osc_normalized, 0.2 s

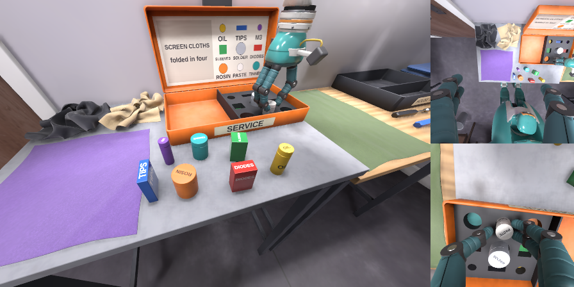R 491 -256 55, -1 2 -100, -20 98 3, 30, tips 0 -24 145, 12 23 146, -12 23 147. L 483 148 469, 0 0 -100, 0 -100 0, 126, tips 0 75 145, 12 -74 147, -12 -74 147. Base. Head -15 42. Camera 189 -22 227, 72 -19 -67, -26 -97 0

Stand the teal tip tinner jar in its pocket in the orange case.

[0.000, 0.000, 0.075, 0.000, 0.000, 0.000, 0.52, 0.000, 0.000, 0.000, 0.000, 0.000, 0.000, 0.000, 0.000, 0.000, 0.000, 0.000, 0.000, 0.000, 0.000, 0.000, -1.00, 0.000, 0.000, 0.000, 0.000, 0.000, 0.000, 0.000, 0.000, 0.000, 0.000, 0.000, 0.000, 0.000, 0.000]
